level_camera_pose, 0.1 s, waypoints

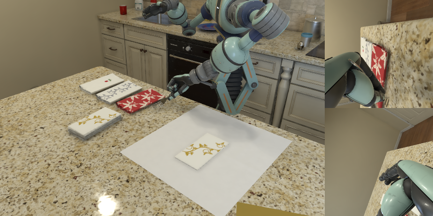R -44 275 1556, 3 -7 -100, -96 27 -5, 96, tips 15 -12 123, 21 106 124, 4 106 125, -13 107 122. L 26 582 1126, -64 67 -37, 49 -1 -87, 0, tips 13 -42 124, 17 -49 125, 6 -44 68, -10 -41 60. Camera 638, -1 49 87, 100 1 0
R489569639503493400404527495096t500500500i500500500m500500500r500500500 L507646532436567463549499413000t500500500i500500500m500500500r500500500

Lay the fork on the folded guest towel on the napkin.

L501640529436567463549499413000t503492497i501507497m500500497r500499497
